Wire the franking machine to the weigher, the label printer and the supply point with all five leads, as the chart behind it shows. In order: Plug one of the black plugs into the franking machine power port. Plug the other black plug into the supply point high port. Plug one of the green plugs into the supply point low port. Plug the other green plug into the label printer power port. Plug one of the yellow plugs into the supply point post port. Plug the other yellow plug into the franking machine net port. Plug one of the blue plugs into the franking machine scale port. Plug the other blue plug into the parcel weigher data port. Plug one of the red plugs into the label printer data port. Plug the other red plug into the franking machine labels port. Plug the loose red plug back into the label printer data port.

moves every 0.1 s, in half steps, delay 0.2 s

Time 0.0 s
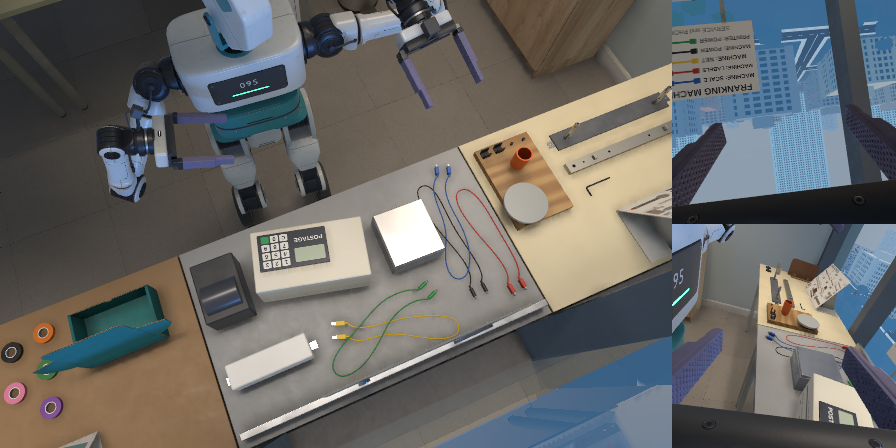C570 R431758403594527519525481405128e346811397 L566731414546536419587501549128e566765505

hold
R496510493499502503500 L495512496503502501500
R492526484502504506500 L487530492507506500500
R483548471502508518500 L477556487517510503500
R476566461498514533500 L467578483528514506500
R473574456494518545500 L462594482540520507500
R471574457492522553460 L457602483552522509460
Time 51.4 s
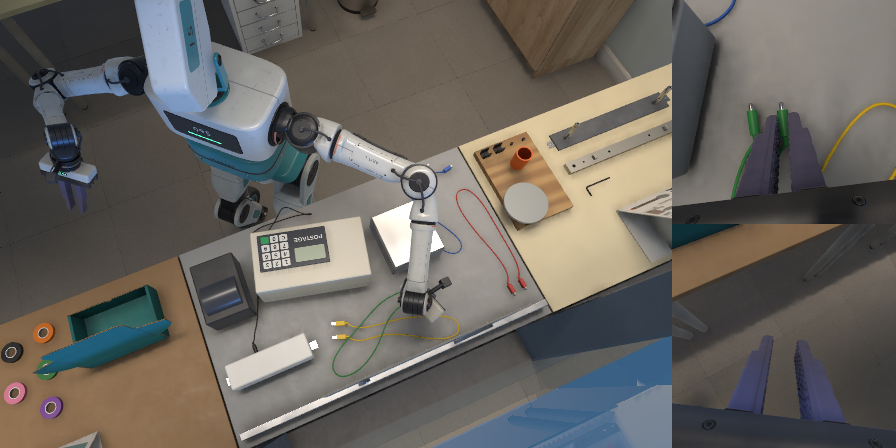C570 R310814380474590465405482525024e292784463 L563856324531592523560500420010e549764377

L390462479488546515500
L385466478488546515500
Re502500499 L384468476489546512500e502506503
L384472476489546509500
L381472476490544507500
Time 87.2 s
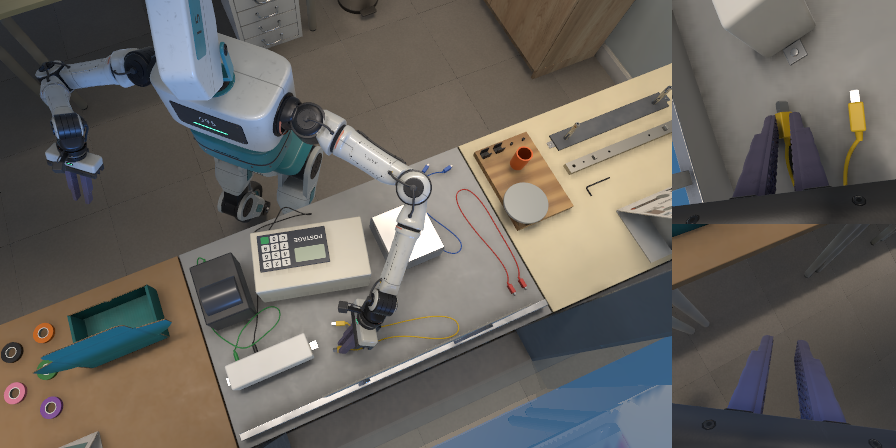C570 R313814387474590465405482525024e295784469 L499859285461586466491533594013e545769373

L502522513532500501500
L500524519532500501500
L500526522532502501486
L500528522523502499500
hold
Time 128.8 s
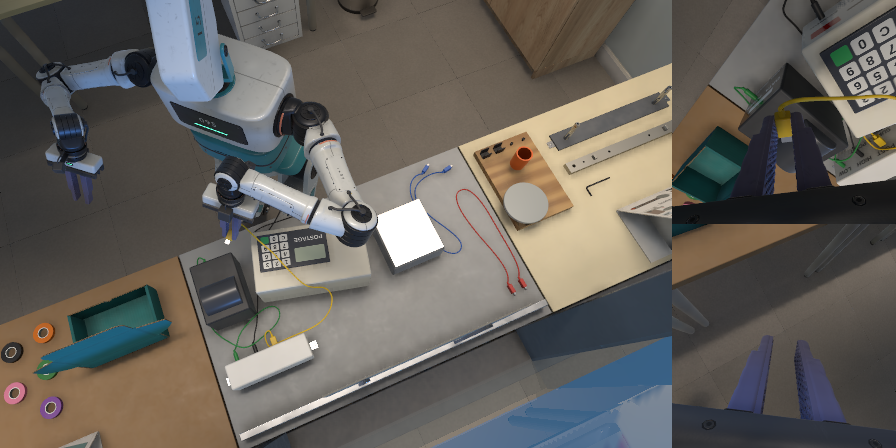C570 R313814387474590465405482525024e295785469 L424803356479595479594514470016e506753343

hold
hold
hold
B499500501
B490500509
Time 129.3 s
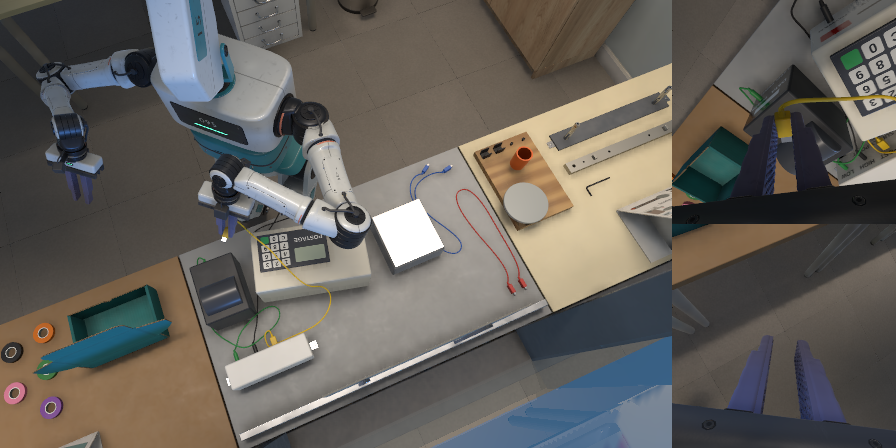C570 R313814387474590465405482525024e295785469 L422803357479596479595514471016e504753343

B475500521
B459499533
R505496504 B450498540
B449498542
R499500498 B456499537
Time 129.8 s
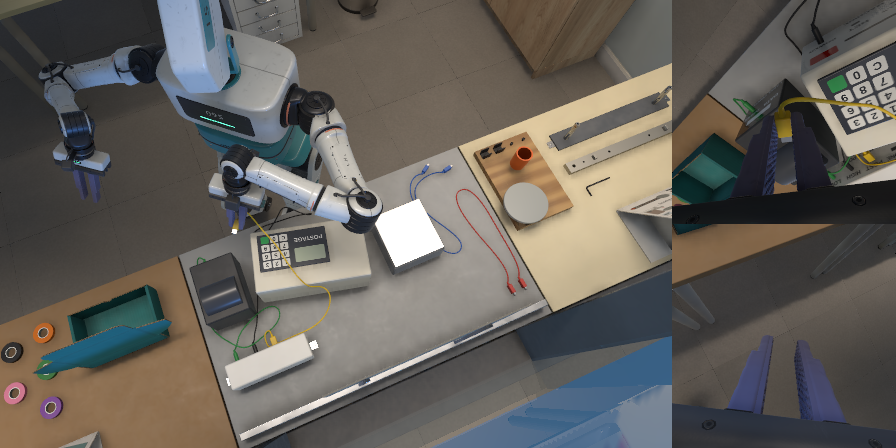C570 R320815389476590464404482520024e298785470 L431803365481596478596514477016e514753356

B468499527
B484499514
R496504498
R496504498
hold
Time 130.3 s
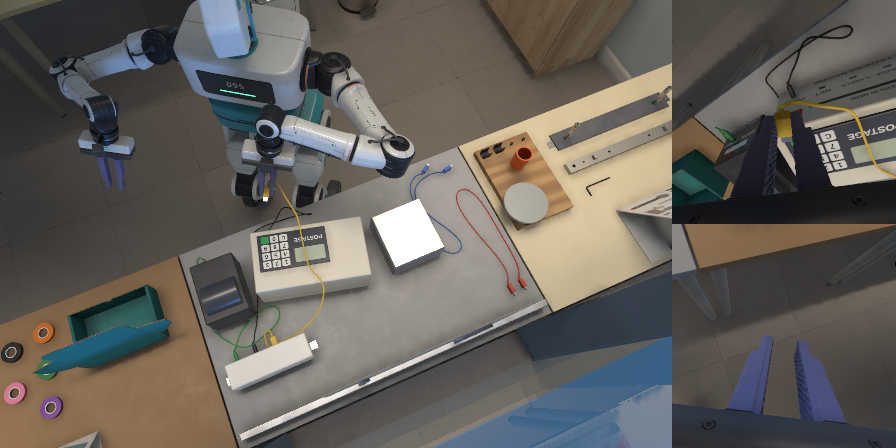C570 R335814397480590461402482508024e303785473 L448803386483595475598514488016e531753386

hold
hold
hold
L503520498499496498500
L507542496497492495500
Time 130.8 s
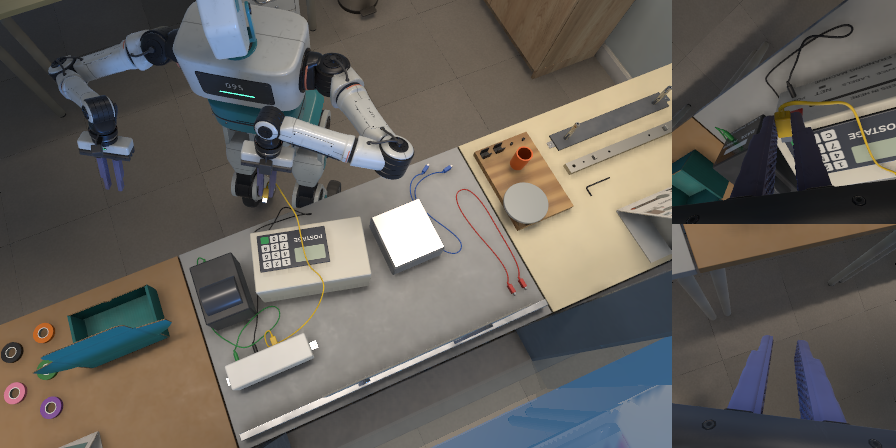C570 R335814396480590461402482508024e303785474 L447803385483596476598514488016e531753386

L512564492494488492500
L515582490493484490500
L517598489491482489500
L519606490488480489500
L522608490486480490500e473552489
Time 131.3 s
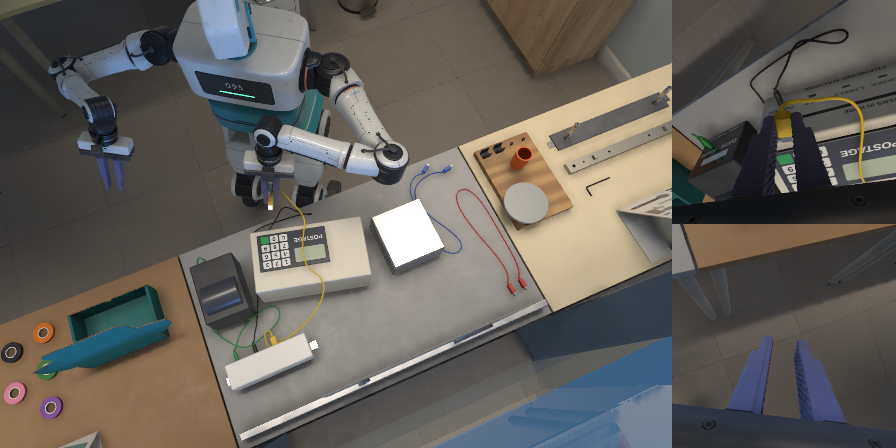C570 R335814396480590461402482508024e303785474 L450816384491595471600508497016e528758384

L523606492485482491500e477552491
L519592492487486494500
L513574491492492498500
L506552491497496499500
L503532493
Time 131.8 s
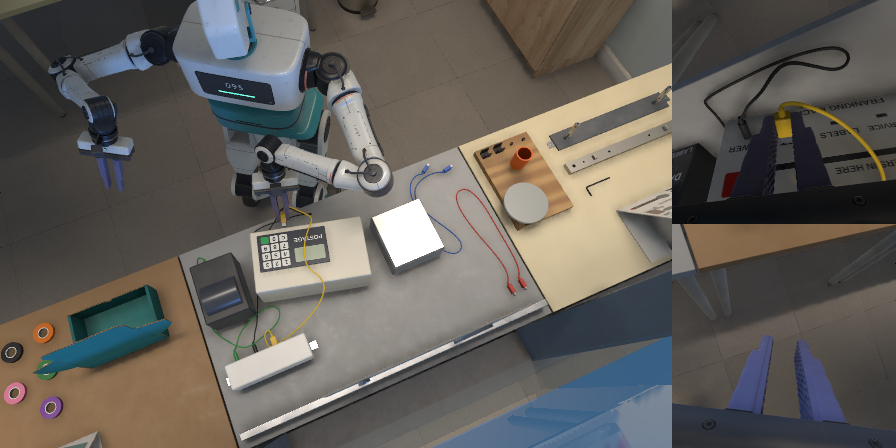C570 R335814396480590461402482508024e303785474 L455845381505591460599500513016e521773381

L501516497
hold
hold
hold
hold
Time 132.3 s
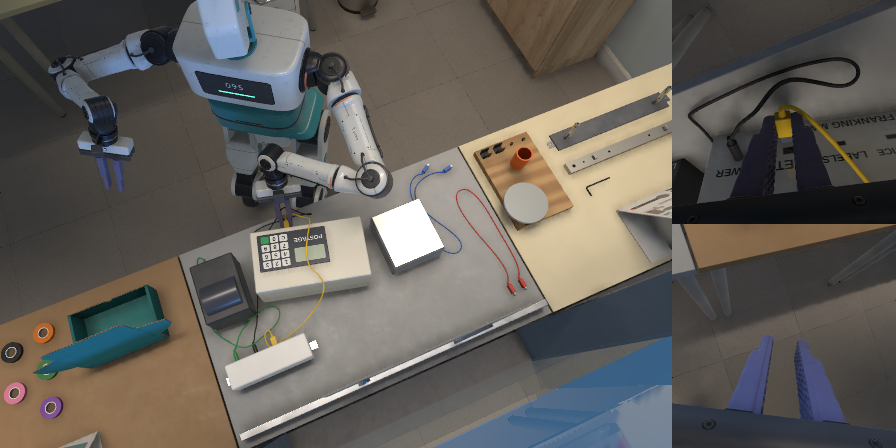C570 R335814396480590461402482508024e303785474 L456853380506591459599500515016e521778382

hold
L498498501
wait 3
L499500496497500499500
L502500492
L502502489497500499500
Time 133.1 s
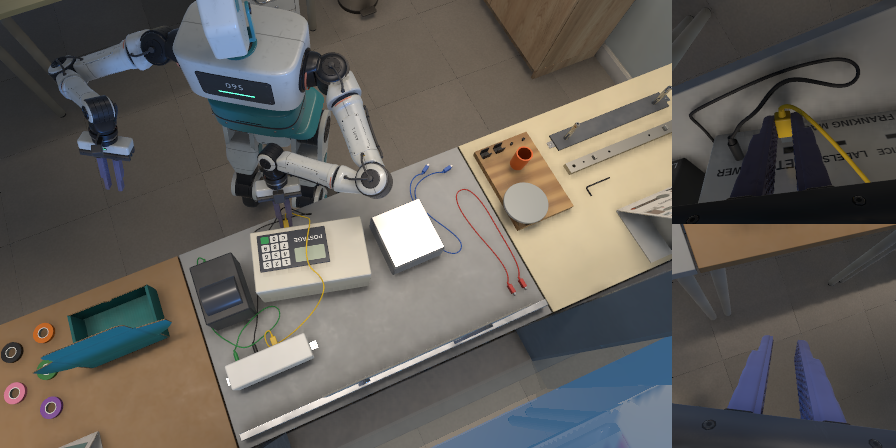C570 R335814396480590461402482508024e303785474 L456853380506591459599500515016e521778382

L501502487
L502500489497500499500
L502500489
L501500487
L501500487
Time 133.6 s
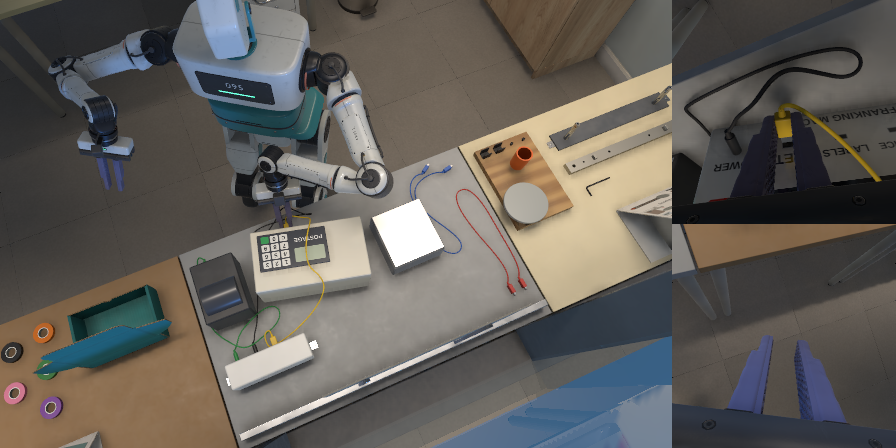C570 R335814396480590461402482508024e303785474 L457853377507590456599500515016e521777382

L502500489
L502500489498500501500
L501500487
L502500484
L502500482
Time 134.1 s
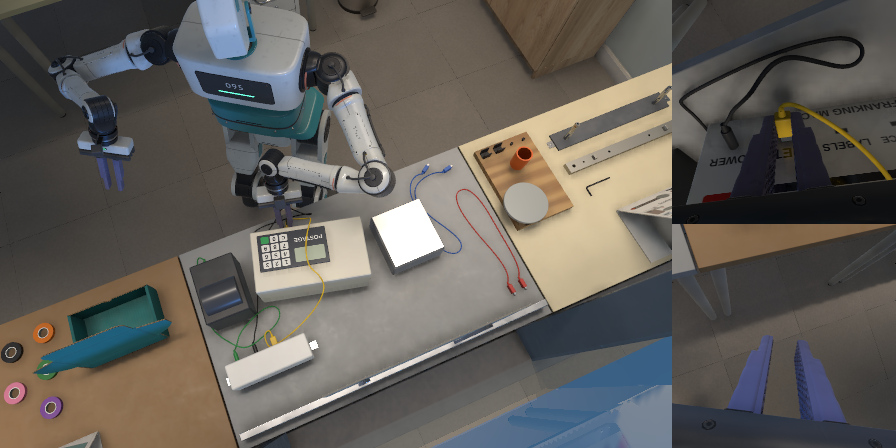C570 R335814397480590461402482508024e303785474 L457853374506590456599500515016e523777382

L502500482
L503500479
L503500476
L503500472
L504500473
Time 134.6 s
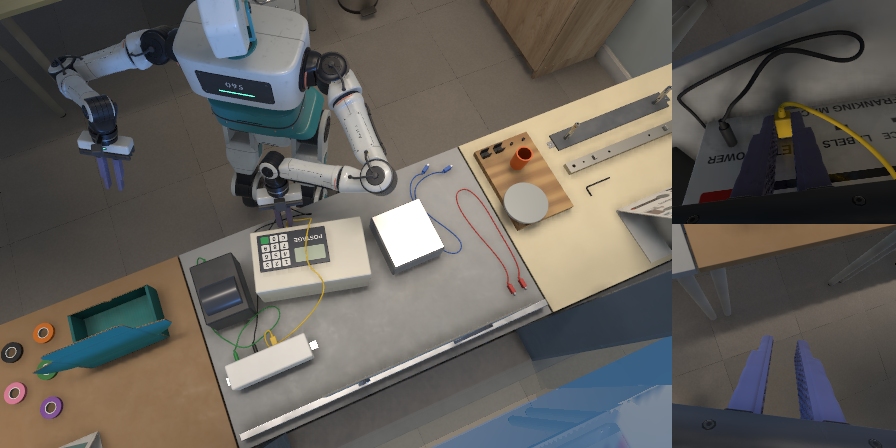C570 R335814397480590461402482508024e303785474 L457853373506590457599500514016e524776383

L505500471
L506500465
L501502497500500500500
hold
hold
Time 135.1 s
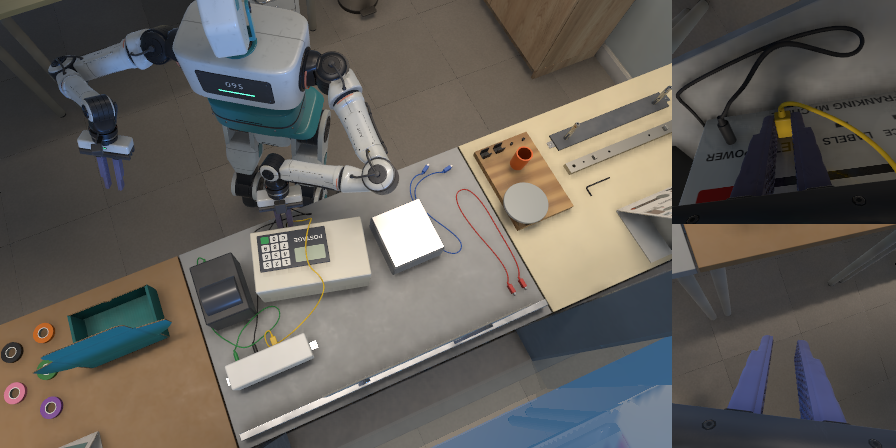C570 R335814397480590461402482509024e303785474 L457853372506591459599500514016e525776383

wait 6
L500500500
hold
hold
hold
L500500500500500500514
hold
hold
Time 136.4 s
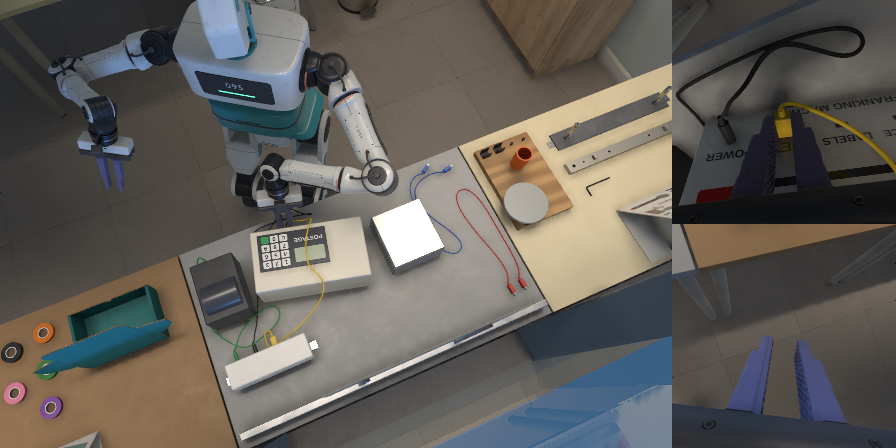C570 R335814396480590461402482508024e303785474 L457853372506591458599500514016e525776383

hold
L499494503
L499480510
L497458514501502502500
L497434517504506502500
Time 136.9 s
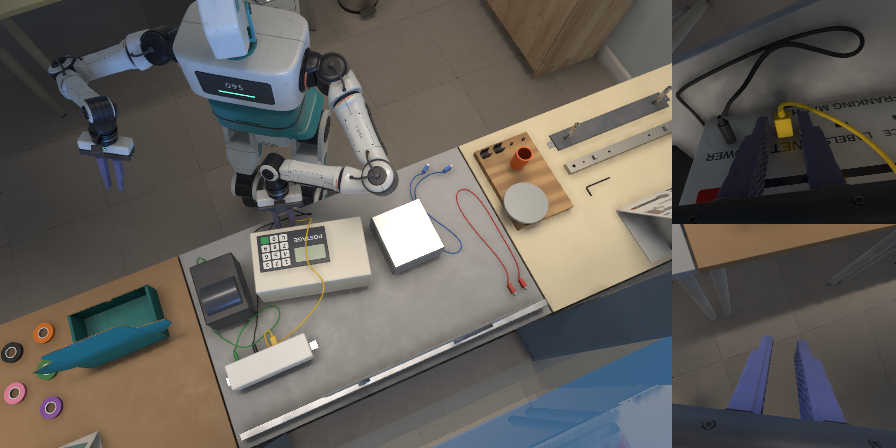C570 R335814396480590461402482508024e303785474 L457852372506591458599500514030e525776383

L496414512506514506490
L497398502509520511500
Re500502500 L500392493510524512500e560436530
L504390485508526504500
L516402480503522498500
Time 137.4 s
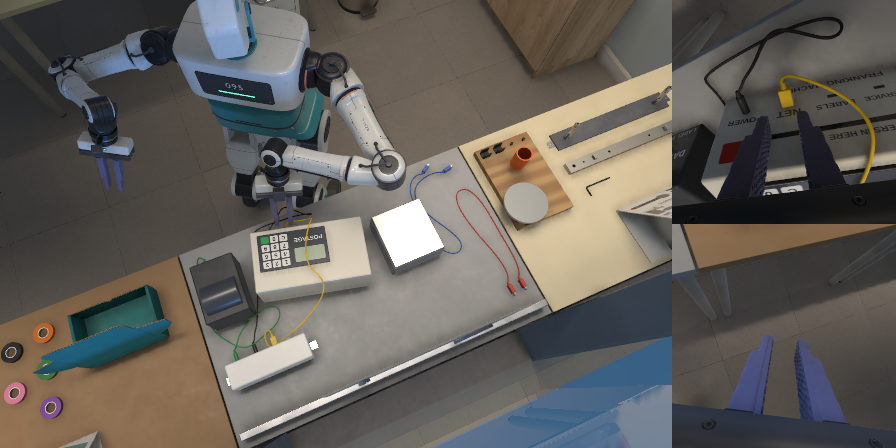C570 R335814396480590461402482508024e303785474 L456833375498593462600505505020e532766385

L531436475501518497500
L542470472500512500500
L536494478500508500500
L524504486500504500500
L510504493
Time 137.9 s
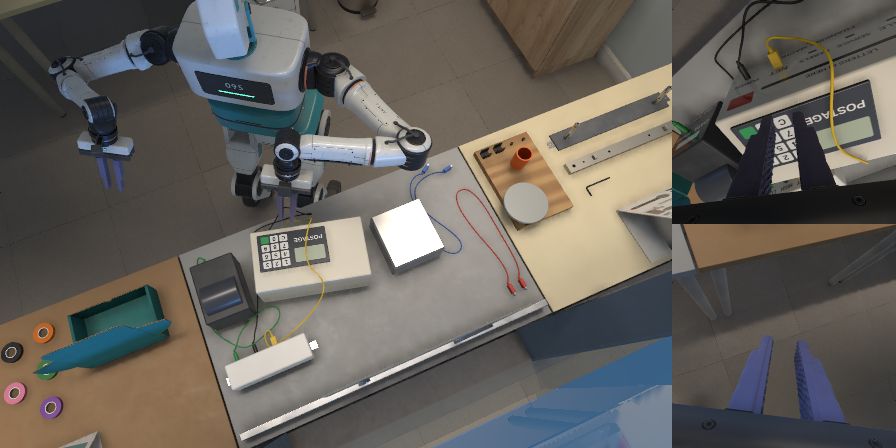C570 R335814396480590461402482508024e303785474 L462812370489594466599506486020e544757394

L503502498
hold
hold
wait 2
B496500507
B487500521
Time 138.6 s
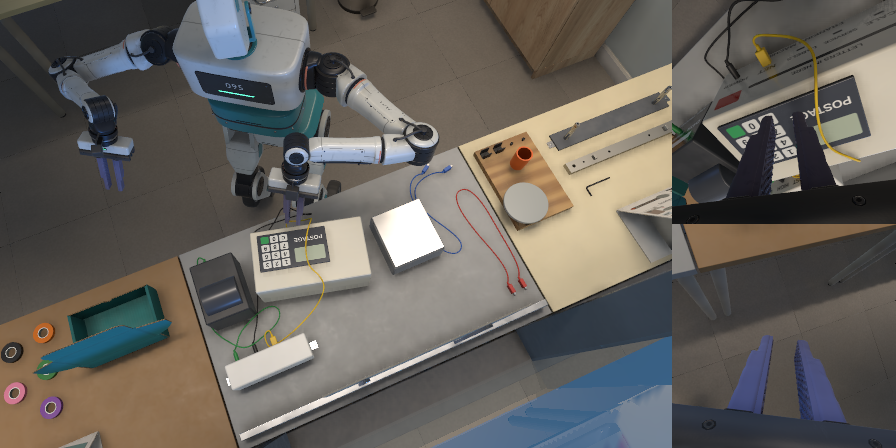C570 R335814396480590461402482508024e303785474 L466812368489594467599506484020e548758397

B477499539
R504498502 L503498505500500500500 B469498553
B463498562
B461498565
R500498500 B462498564
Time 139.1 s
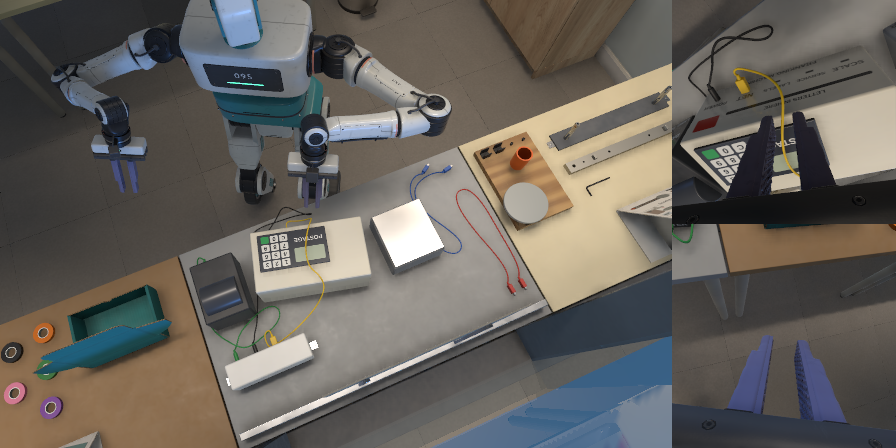C570 R351815394487590459402482493024e307786465 L485813386494594466600506500020e561758428

L500500500 B466498558
B473499546
B482499530
R499502498 B492500513
R497502499 L497500495
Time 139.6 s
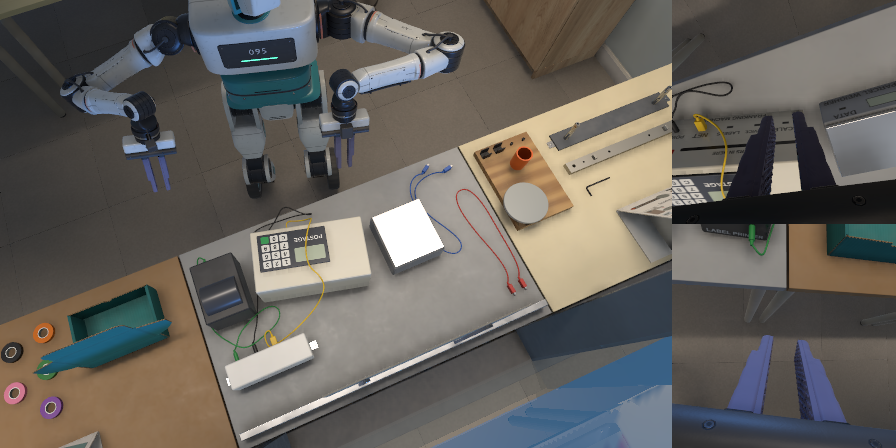C570 R370814395494590457405482475024e314786457 L503812413500594465598507518020e570758465

hold
hold
L501500502
hold
hold
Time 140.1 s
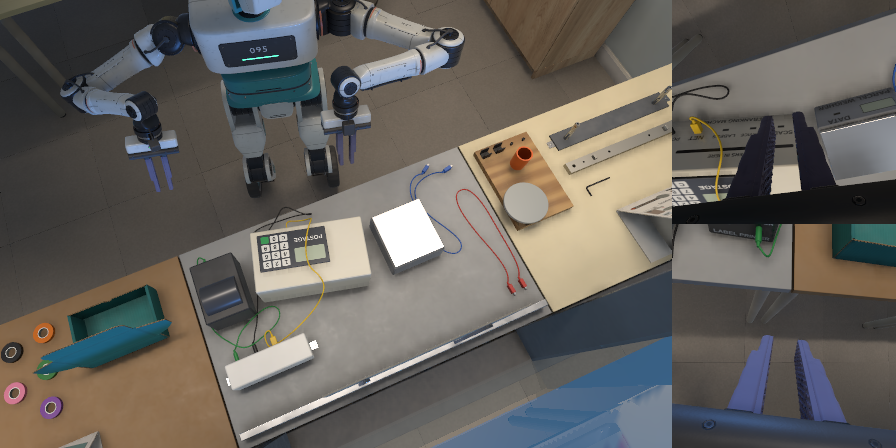C570 R371814395495590457405482474024e315785457 L504812414501594465598506519020e571758469

hold
L518510505504504495500
L537520512508510487500
L557532517513516480500
L575542522517520475500
L590548527522522471500
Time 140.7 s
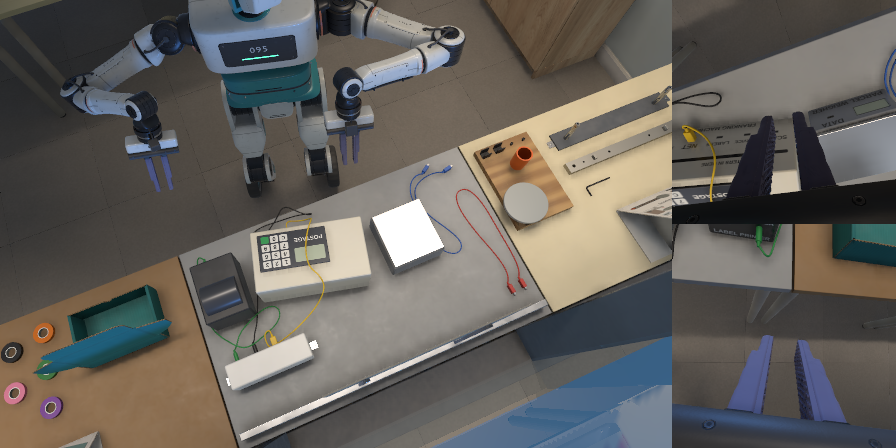C570 R371814395495590457405482474024e315785457 L508815415504595468599501516020e572759471

L598552529525524469500
L599554530527526468500
L600554532530528468500
L600552532532526469500e507508514
L600550532533526471500e503506508
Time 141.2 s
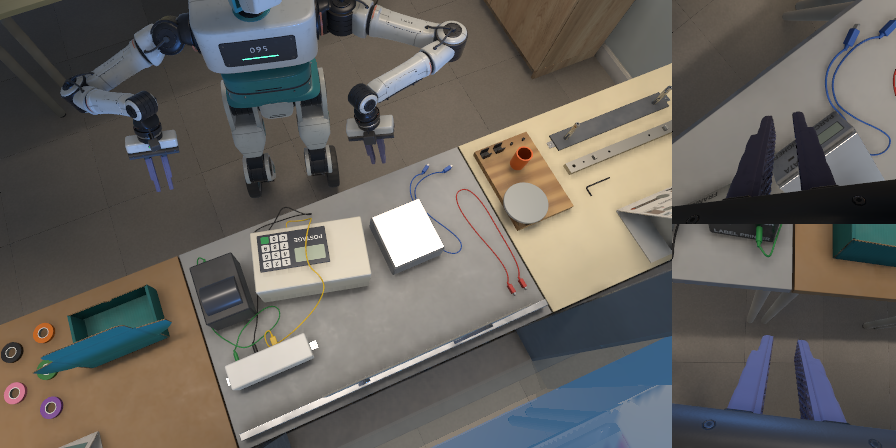C570 R371814395495590457405482474024e315785457 L532828422524596485596474491020e575763479

L599552530536524471500e500510500
L595552528536522471500
L575550522529518478500
L552548516522512486500
L528540510512508492500
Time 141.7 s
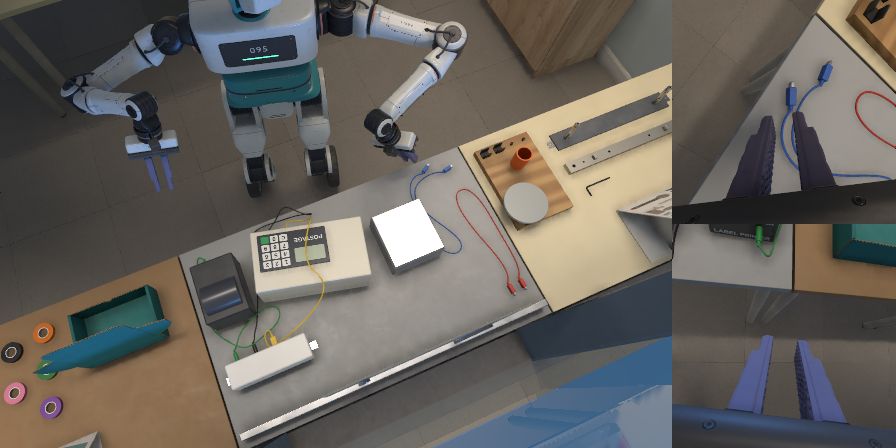C570 R371814395495590457405482474024e315785457 L559842431548587507581459458020e575766480

L509528503504504495500
L503514501
L500506500500500500500
hold
hold
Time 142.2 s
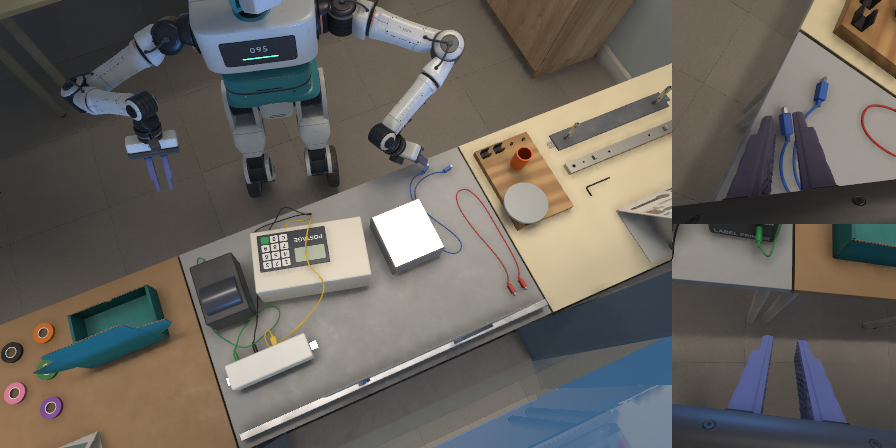C570 R371814395495590457405482474024e315785457 L567852434556582513574458448020e574769478

L505512497
L509526496498502501500
L508530497
L504526499
L503518498
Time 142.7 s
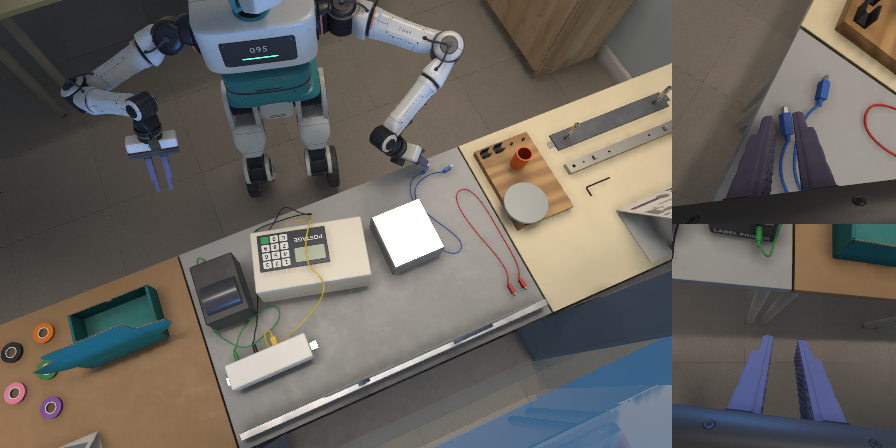C570 R371814395495590457405482474024e315785457 L568855433555582513574458448020e574770478

L501512497
L500510500
L502508499
L505504497
L508502494
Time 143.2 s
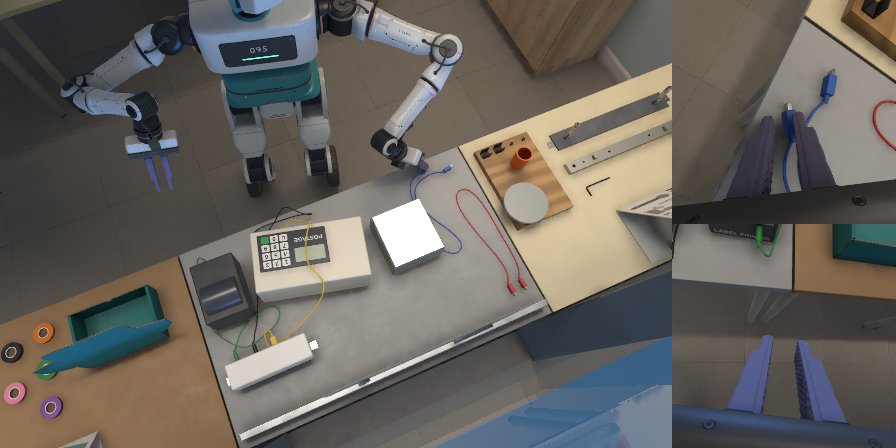C570 R371814395495590457405482474024e315785457 L569859433555582512574458448020e574772477

L512504492
L512506492
L508506494
L507504496
hold
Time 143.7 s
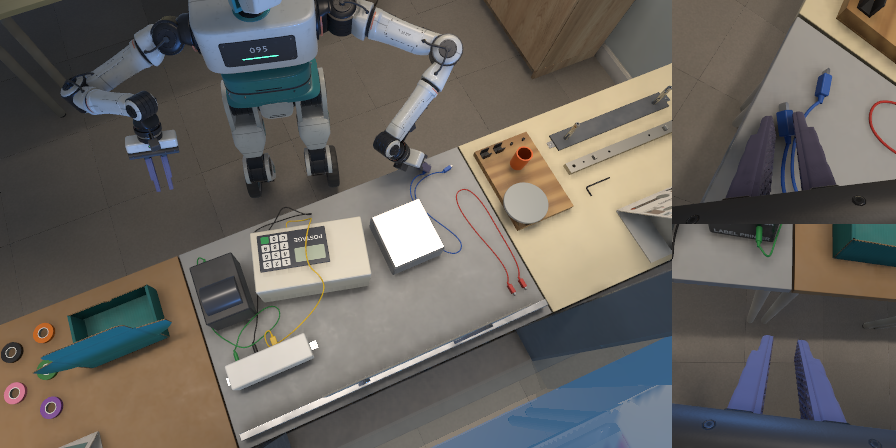C570 R371814395495590457405482474024e315785457 L571860431556582512574457448020e574772477

L502502499
hold
L500500500500500500496
hold
L500500500500500500495
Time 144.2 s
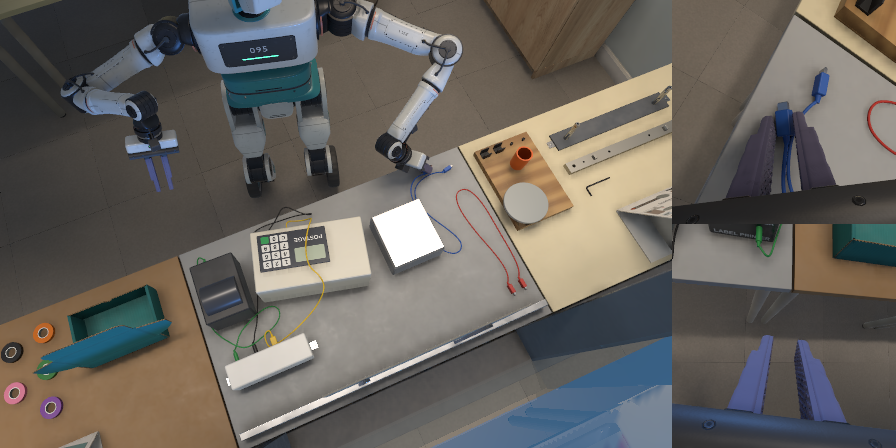C570 R371814395495590457405482474024e315785457 L572861431555582512574458448020e574772477

hold
hold
hold
L502502499506500508500
L505504497513500520500
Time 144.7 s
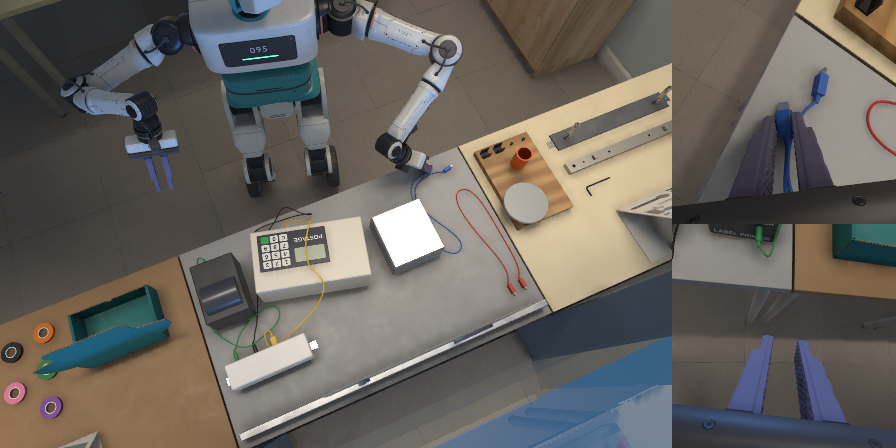C570 R371814395495590457405482474024e315785457 L572861431556582512574458448017e574772477

L505506497520500527496
L503506498523500531509
L502508499521502532500
L500510500521502532490
L500510500517500525500
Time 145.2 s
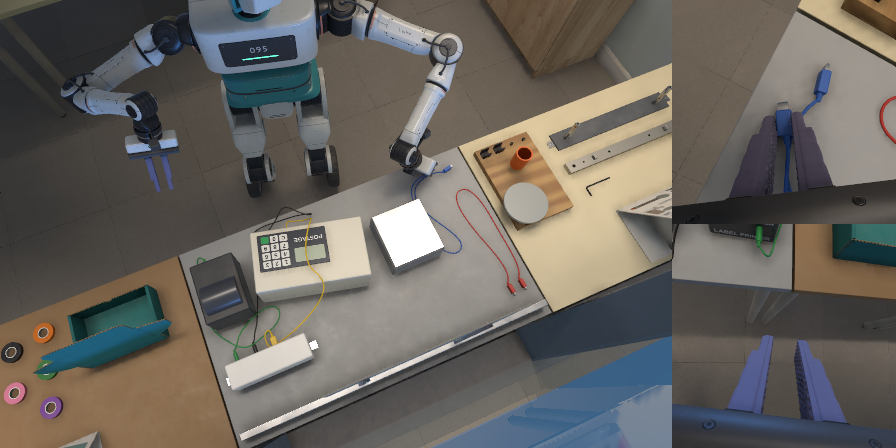C570 R371814395495590457405482474024e315785457 L573861430540589524580479444017e574771477

L501506497508500512500
L499502498501500502509
hold
L500502500498500501492
L500502500498500501492
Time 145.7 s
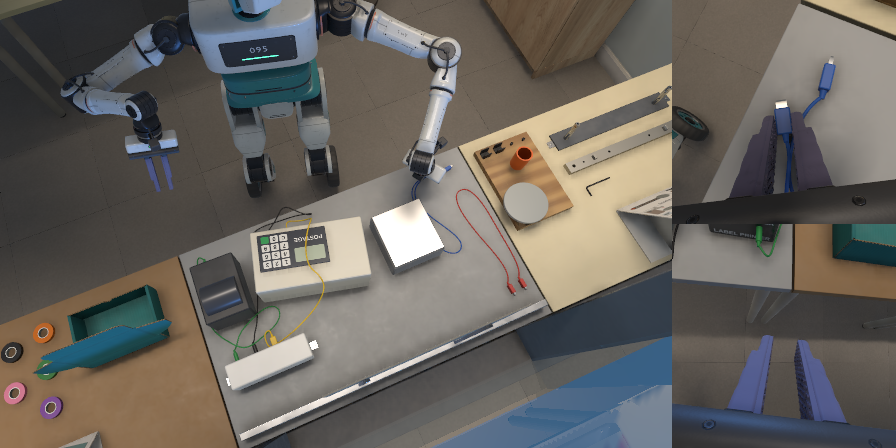C570 R371814396495590457405482474024e315785457 L573862430524591534582500443016e573772474

L500502500500500500492
hold
hold
hold
hold
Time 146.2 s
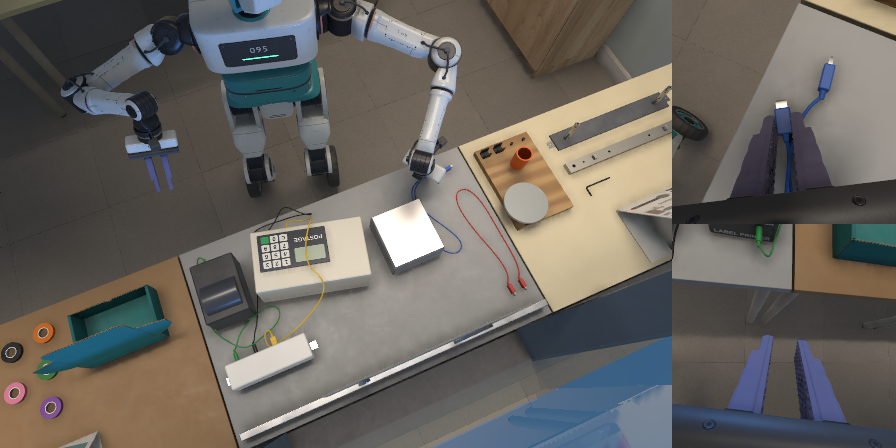C570 R371814395495590457405482474024e315785457 L573862430524591534582500443016e573772474

hold
L492486496499508503500
L483470489497516507500
L470468479496530512500e504480507
L452474472494542516500
L441482465492552517500
L436486461491560518500
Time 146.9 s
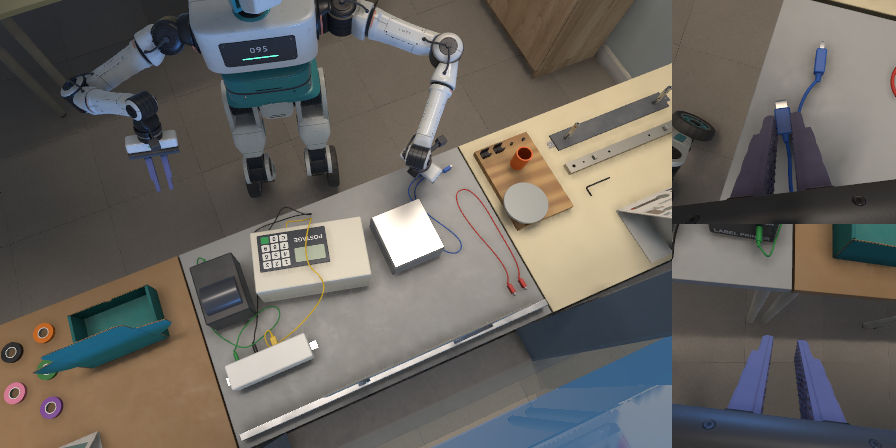C570 R371814396495590457405482474024e315786457 L568857427523593528571504429016e573769475

L435488459489562517500
L432490459490562514500
L432490459491562511500
L433492460489564509500
L433492460490564507500
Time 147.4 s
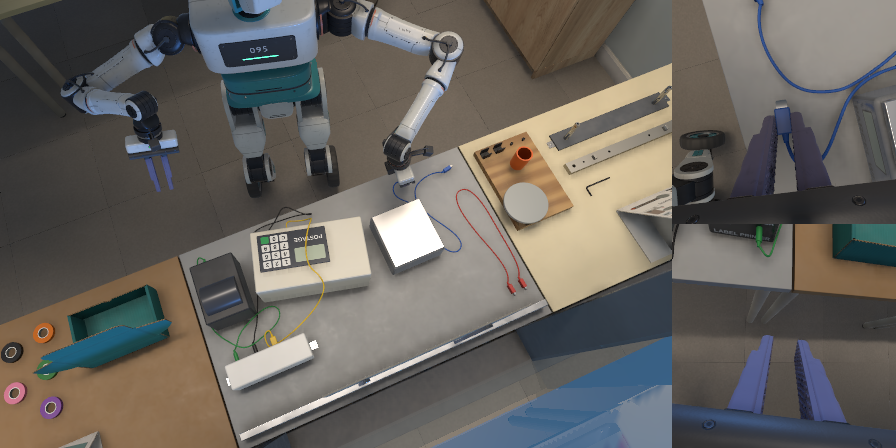C570 R371814395495590457405482474024e315786457 L550853416520598507520503402016e573768475

L433490460491564504500e489490476
L432488459488564501500
L433490460489564498500
L431490461489564495500
L431490461489564495500
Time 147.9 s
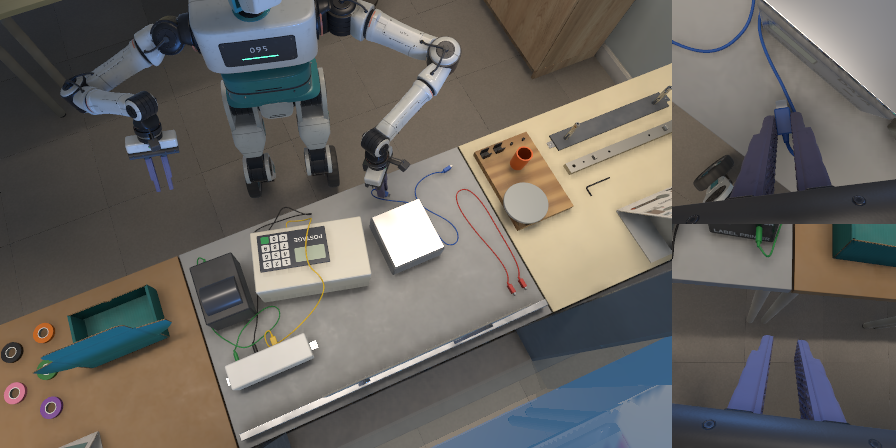C570 R371814395495590457405482474024e315785457 L531850405515598487460493409016e571766469

L433490460488562493500
L433490460488562489500
L430492460487562484500
L433496460487560484500
L444506465488550486500
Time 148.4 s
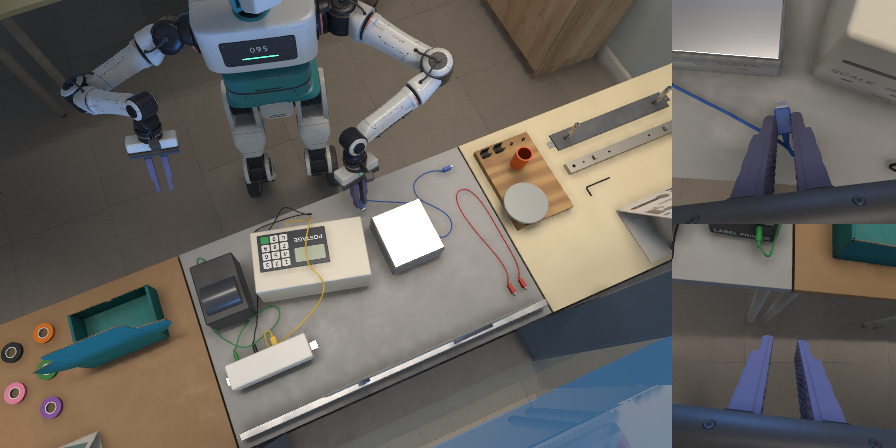C570 R371814395495590457405482474024e315785457 L511848393509594468412493454016e563766458

L457518471491540489500e474504472
L474524479494524494500e478504478
L487522487496512498500e488508489
L495514496
L500506500
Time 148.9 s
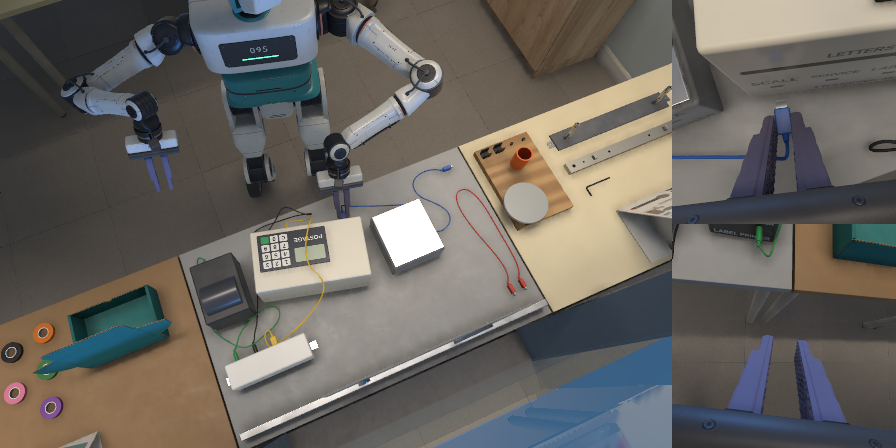C570 R371815395495590457405482474024e315786457 L501851386506591459401499484016e558767451

L500500500500500500500
hold
hold
L502500496
L506498491499498498500
L508498490497498499500
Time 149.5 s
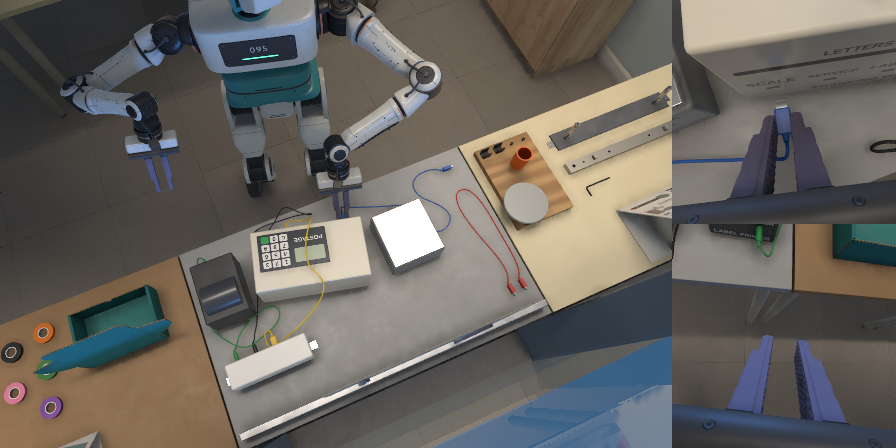C570 R371814395495590457405482474024e315785457 L501853385506591458401500485016e557768451

L508498490497500499500
L508500490497500499500
L505500489
L502500489
L499500488
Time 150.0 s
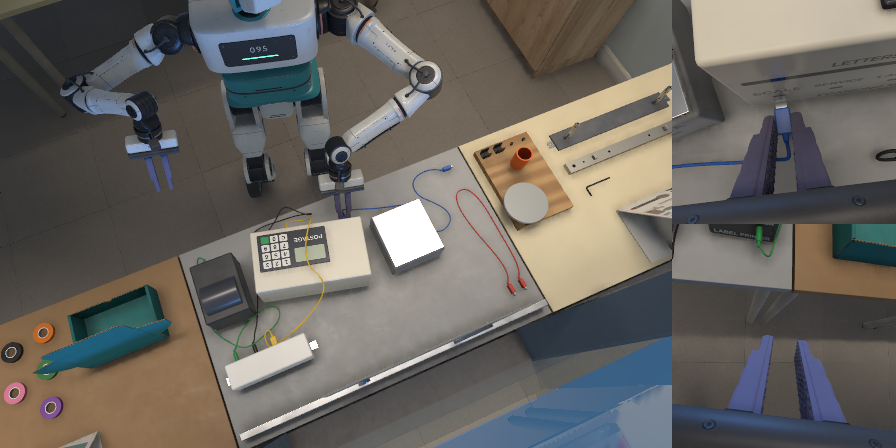C570 R371814395495590457405482474024e315785457 L503852383507590457401500485016e558768451

L501500487
L503500486
L503500483
L503500479
L503500476
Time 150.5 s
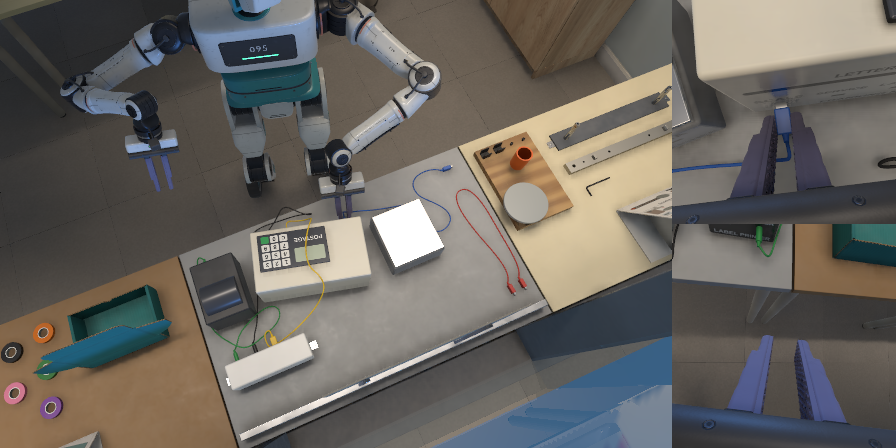C570 R371814396495590457405482474024e315785457 L503852381507590458401500484016e557768450

L504500473
L503500476
L501502497497500499500
hold
hold
